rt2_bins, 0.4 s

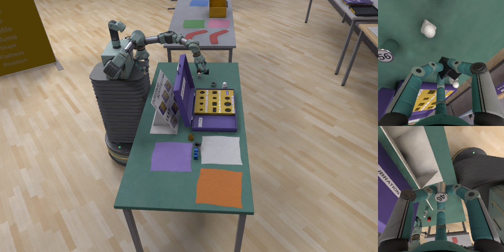R 301 -300 340, 5 0 -100, -65 76 -3, 20, tips 0 -18 146, 16 9 147, -15 9 146. L 693 90 100, 31 0 -95, 47 87 15, 17, tips 0 23 145, 2 -1 144, -20 -12 145. Base. Camera 764 -2053 1354, -8 75 -66, 100 7 -4

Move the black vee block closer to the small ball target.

0 128 128 128 128 128 128 245 128 128 128 128 128 128 128 129 128 137 130 94 128 128 128 251 128 128 127 129 127 130 129 129 127 128 128 128
